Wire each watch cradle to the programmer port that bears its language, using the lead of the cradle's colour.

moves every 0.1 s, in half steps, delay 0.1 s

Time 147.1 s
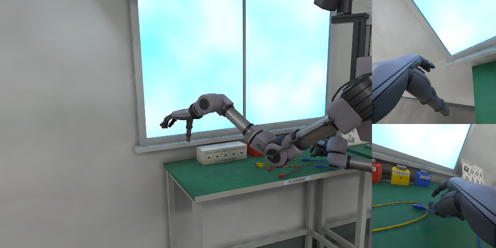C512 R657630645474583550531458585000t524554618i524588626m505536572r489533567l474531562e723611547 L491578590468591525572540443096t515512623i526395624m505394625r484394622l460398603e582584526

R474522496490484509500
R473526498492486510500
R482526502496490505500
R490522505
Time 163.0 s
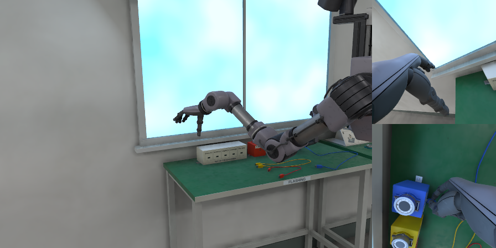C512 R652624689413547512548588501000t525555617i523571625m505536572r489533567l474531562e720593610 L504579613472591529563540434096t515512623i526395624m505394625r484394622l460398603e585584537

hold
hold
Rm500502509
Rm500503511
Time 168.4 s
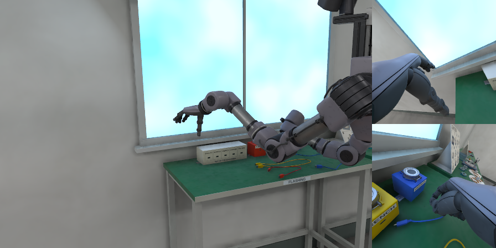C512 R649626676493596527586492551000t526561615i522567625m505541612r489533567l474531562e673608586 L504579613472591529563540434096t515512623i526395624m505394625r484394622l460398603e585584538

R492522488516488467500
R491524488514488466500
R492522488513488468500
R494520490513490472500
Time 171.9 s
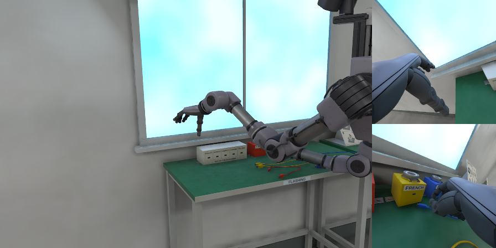C512 R636630675493585552552459575000t525558616i524582626m505555621r489533567l474531562e676614568 L504578613472591529563540434096t515512623i526395624m505394625r484394622l460398603e585584537

Rm500515504
Rm500513502
Rm500513500
Rm500512500
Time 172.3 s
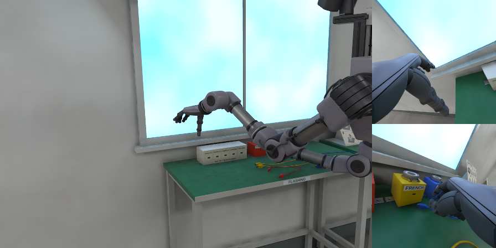C512 R636630675493585552552459575009t525557616i524588626m505574627r489533567l474531562e676614568 L504578613472591529563540434096t515512623i526395624m505394625r484394622l460398603e585584537

Rm500512499
Rm500513499
Rm500511498
R498502500500502500500
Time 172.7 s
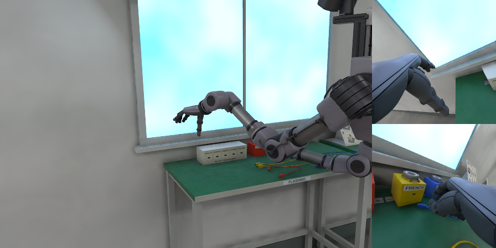C512 R636630675493585552552459575017t525557617i524588626m505590627r489533567l474531562e676614568 L504578613472591529563540434096t515512623i526395624m505394625r484394622l460398603e585584537

R489506502498504498500
R479514503497508493500
R472522506496510491500
R470526507495510493500
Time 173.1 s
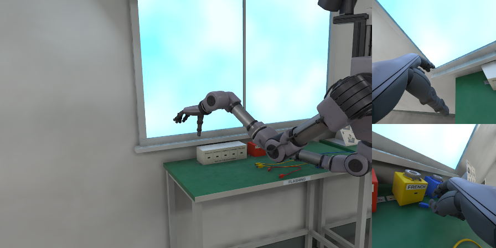C512 R634632675497586551553458573020t525557617i524588626m505597625r489533567l474531562e673613569 L504579613472591529563540434096t515512623i526395624m505394625r484394622l460398603e585584537

R480526508497506495500
R492524506
R501516504
R503508505
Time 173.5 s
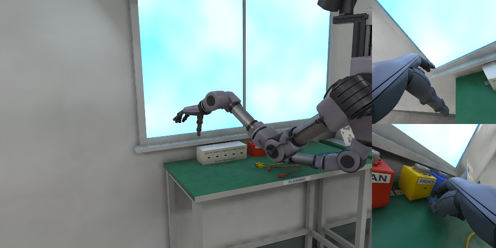C512 R630637676503587550555457572021t525557617i524588626m505597625r489533567l474531562e668611573 L504578613472591529563541434096t515512623i526395624m505394625r484394622l460398603e585584538

hold
Rt499497501
Rt499496502
hold
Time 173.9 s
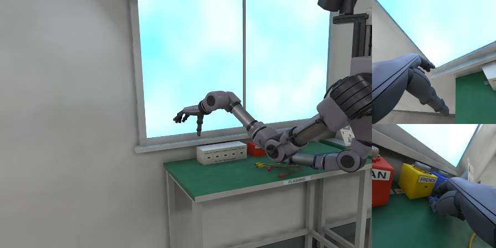C512 R630638677502587550555457572019t525558615i524588626m505597625r489533567l474531562e668611573 L504578613472591529563540434096t515512623i526395624m505394625r484394622l460398603e585584537

Rt498496501i499493500
Ri499486500
Rt499497501
Rt500499502i498483498
Ri499483497
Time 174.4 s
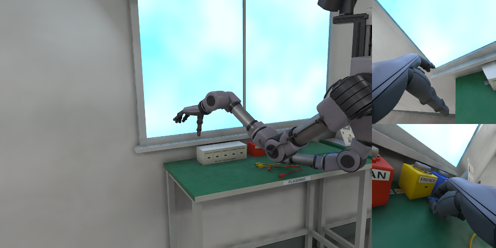C512 R630638677502587550555457572015t524557615i523577626m505597625r489533567l474531562e668611573 L504578613472591529563540434096t515512623i526395624m505394625r484394622l460398603e585584537

Rt501500502i498483496
Rt502501501i499483496
Rt502503500
Rt502504499
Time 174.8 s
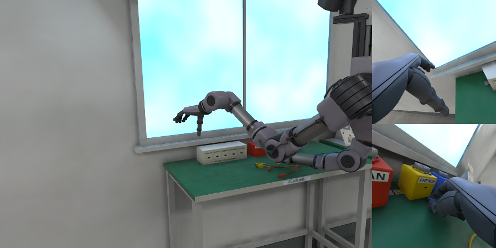C512 R630637677502587550555457572013t525557617i523572625m505597625r489533567l474531562e668611573 L504578613472591529563540434096t515512623i526395624m505394625r484394622l460398603e585584537

Rt500505498
Rt499505497
Rt497504496
hold
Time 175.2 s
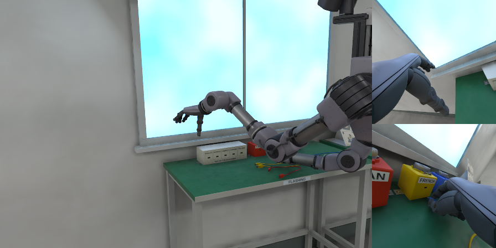C512 R630637677502587550555457571013t526557617i523573625m505597625r489533567l474531562e668611573 L504579613472591529563540434096t515512623i526395624m505394625r484394622l460398603e585584537

hold
R498498498
R498490498t501502500
R498478498t502504500
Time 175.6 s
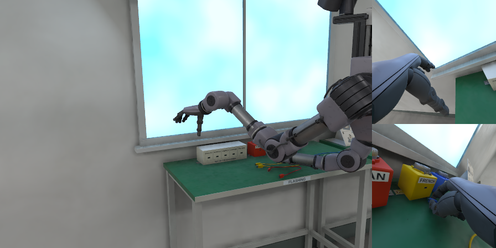C512 R630637677502587550555457572014t524555616i523571625m505597625r489533567l474531562e668611573 L504578613472591529563540434096t515512623i526395624m505394625r484394622l460398603e585584538

R500468500t502507499
R500468502t502511496
R500476502t501515492i499486496
Rt500517489
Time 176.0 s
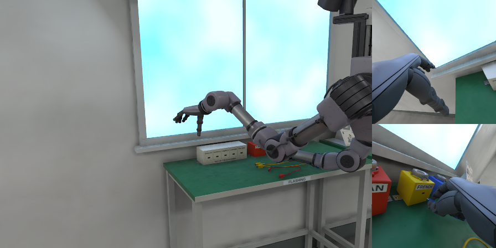C512 R630632677502587550555458572015t526553620i523570625m505597625r489533567l474531562e668611573 L504578613472591529563540434096t515512623i526395624m505394625r484394622l460398603e585584537

hold
hold
hold
hold
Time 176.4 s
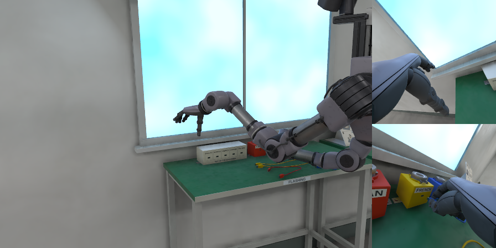C512 R630630677502587550555458572012t525558617i523573626m505597625r489533567l474531562e667610573 L504578613472591529563540434096t515512623i526395624m505394625r484394622l460398603e585584537

Rt498499499m500485500
Rt498498499m500486501
Rt497499498m500486501
Rt498505496m500488500
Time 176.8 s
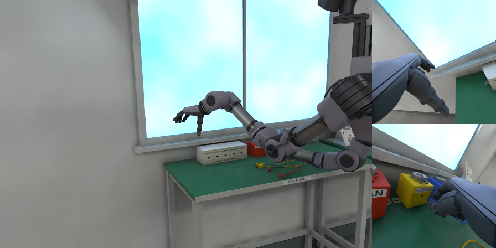C512 R630630677502587550555458572010t524553618i523570625m505586626r489533567l474531562e667610573 L504578613472591529563540434096t515512623i526395624m505394625r484394622l460398603e585584537

Rt500511494i499487496m500487499
Rt502517492i499486496
Rt504522490
hold
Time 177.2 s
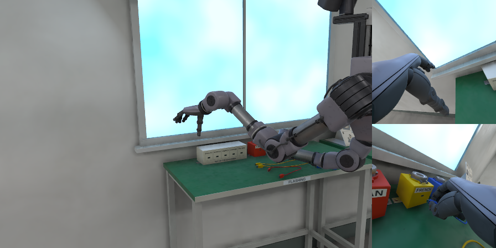C512 R630630677502587550555458572002t523553617i522569625m505572625r489533567l474531562e667610573 L504578613472591529563540434096t515512623i526395624m505394625r484394622l460398603e585584537

hold
Rt499499499
Rm500497500
Rt497498497m500496500
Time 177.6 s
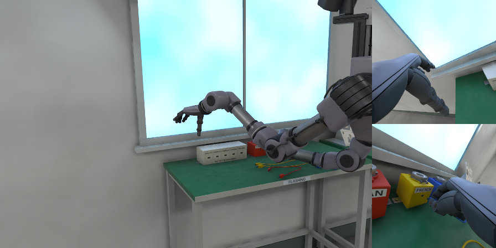C512 R630630677502587550555458572000t525557617i523573626m505571625r489533567l474531562e667610573 L504578613472591529563540434096t515512623i526395624m505394625r484394622l460398603e585584537

Rt498504495m500499500
Rt499511492m500501500
Rt501517491i499486496
hold
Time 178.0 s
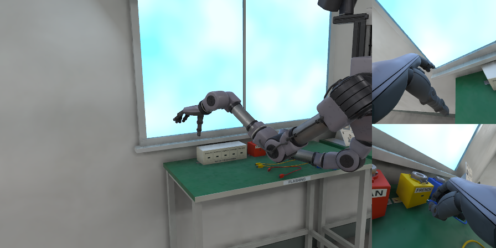C512 R630630677502587550555458572002t523551617i522567625m505569625r489533567l474531562e667610573 L504578613472591529563540434096t515512623i526395624m505394625r484394622l460398603e585584537

hold
R499504494495500493500
R497512487491500484500t502504500
R496518483486500478500t504505500
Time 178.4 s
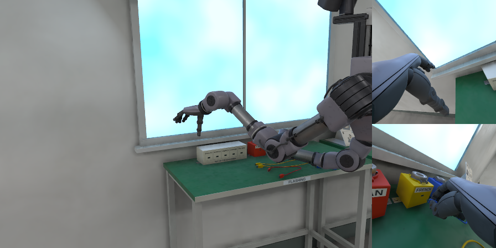C512 R630631677504587549555457572001t523555616i522569626m505571625r489533567l474531562e667610573 L504579613472591529563540434096t515512623i526395624m505394625r484394622l460398603e585584537

R496520483487500476500m500498499
R498516489491500484500t503509497i499485496m500499500
R499514496t499510496i499486496
Rt496510496m500501500
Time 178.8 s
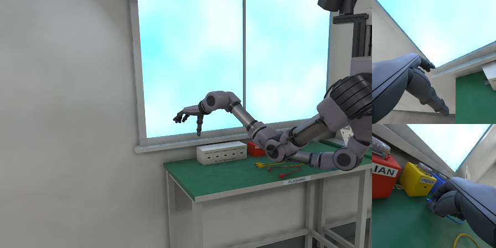C512 R630635673517589542548456576002t527551620i522568626m505569625r489533567l474531562e664609573 L504578613472591529563540434096t515512623i526395624m505394625r484394622l460398603e585584538

hold
hold
Rt500506497i499490497m500502500
Rt502509493i501514500m500512500
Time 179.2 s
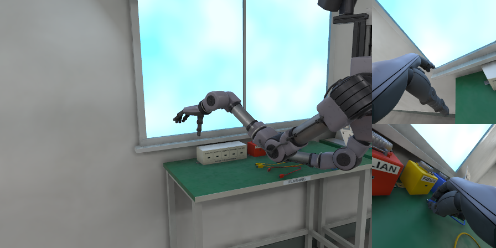C512 R630635673517589541548456576003t523552620i522569626m505570625r489533567l474531562e664609573 L504578613472591529563540434096t515512623i526395624m505394625r484394622l460398603e585584538

Rt503508493i501515501m500513500
Ri502516500m500512500
Rt501502498i501514499
Ri501504499
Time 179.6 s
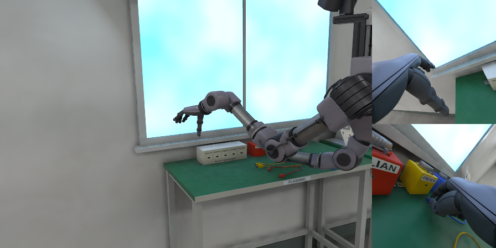C512 R630635673517589541548456576009t526560614i524584627m505583625r489533567l474531562e664609573 L504579613472591529563540434096t515512623i526395624m505394625r484394622l460398603e585584537

Ri500498499
Rt499501500
Ri500497500
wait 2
Rt500496502
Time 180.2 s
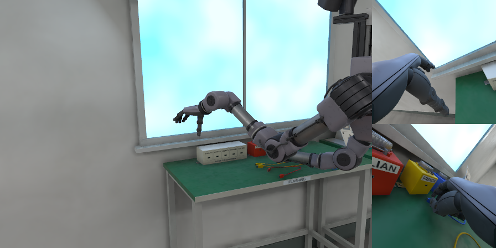C512 R630635673517589541548456576009t525561613i524586625m505585625r489533567l474531562e664609573 L504578613472591529563540434096t515512623i526395624m505394625r484394622l460398603e585584537

Rt500495503
Rt499495504
hold
hold
hold
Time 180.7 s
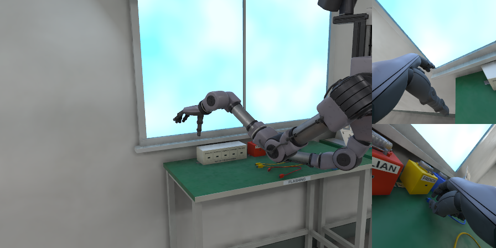C512 R630635673517589541548456576015t524555618i524586625m505585625r489533567l474531562e664609573 L504578613472591529563540434096t515512623i526395624m505394625r484394622l460398603e585584537

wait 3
R502504502500496498500
R502506502501490496500
R503508505499488494500
R501506504499488494500
R502504502501492496500
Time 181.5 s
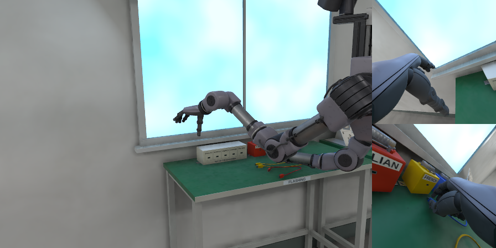C512 R630636674517589542543455578015t524555618i524586625m505585625r489533567l474531562e665610573 L504579613472591529563540434096t515512623i526395624m505394625r484394622l460398603e585584537

Rt501499500
Rt501497500
Rt501496501
Rt500495502
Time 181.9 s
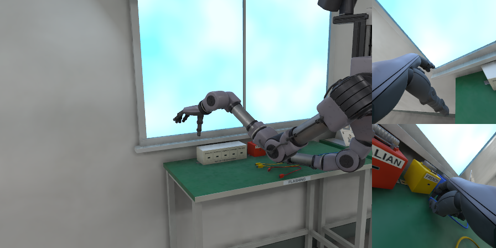C512 R630637674517589543539454579014t525556617i524586625m505585625r489533567l474531562e666610572 L504579613472591529563540434096t515512623i526395624m505394625r484394622l460398603e585584537

Rt499499501i499493500m500492500
Rt499501500i499489501m500488501
Rt498502500i498484499m500488500
Ri498483497m500491500
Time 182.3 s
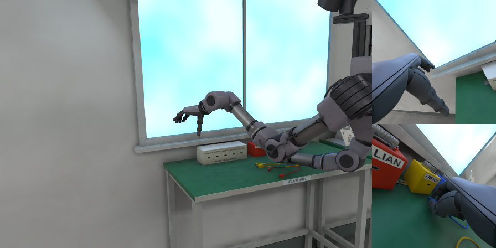C512 R630637674517589543539454579008t525556617i523580626m505579625r489533567l474531562e666610572 L504578613472591529563540434096t515512623i526395624m505394625r484394622l460398603e585584537

Ri499483496m500493499
R500502500t500503499i499483496m500491499
Rt501505498m500490498
Rt502507496i498484495m500490498
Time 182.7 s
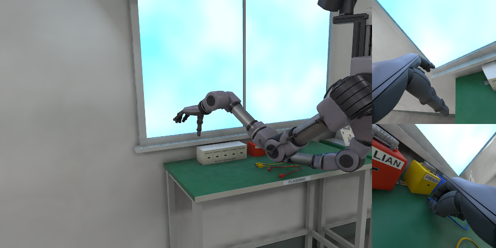C512 R630636674517588544539453579001t523555618i523571625m505571626r489533567l474531562e666610572 L504578613472591529563540434096t515512623i526395624m505394625r484394622l460398603e585584538

Rt503510494
Rt503513492m500493497
hold
hold
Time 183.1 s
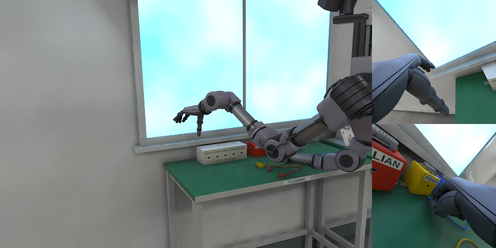C512 R630636675517588544539453579000t526555618i523571625m505567625r489533567l474531562e666610572 L504578614472591529563541434096t515512623i526395624m505394625r484394622l460398603e585584538

hold
R498498498
R498490498
R500478498t497502499m500506502
